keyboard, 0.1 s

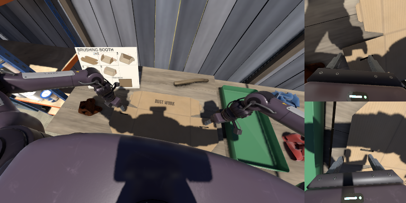R 384 625 203, -8 100 2, -98 -8 -15, 80. L -235 626 315, 9 100 -1, 87 -8 -49, 80. Base. Camera 679, 0 87 50, 100 0 0

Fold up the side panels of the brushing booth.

R> d6 f1 s6 i1 q8 x33 L> a8 f1 s3 i1 e8 x33
